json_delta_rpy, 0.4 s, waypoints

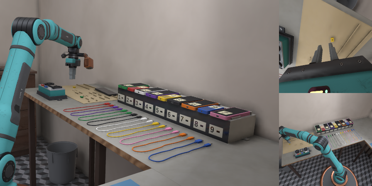R 405 751 74, -5 -6 -100, 54 84 -8, 23. Camera 289 -1100 360, 29 94 -20, 96 -29 5

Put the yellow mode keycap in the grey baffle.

{"arm": {"position": {"x": 15.1, "y": 22.6, "z": -26.0}, "rotation": {"roll": -0.3, "pitch": -0.1, "yaw": -5.1}}}
